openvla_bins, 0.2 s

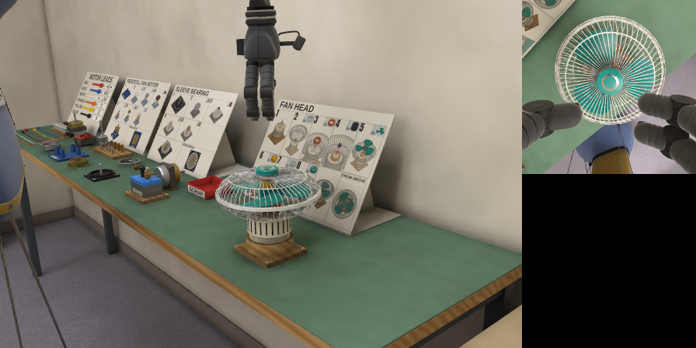R 8 -120 1064, 4 96 28, -13 29 -95, 50, tips 0 -37 160, 15 36 162, -15 35 161. Base. Camera 490, -4 -96 -28

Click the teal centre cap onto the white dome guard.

done
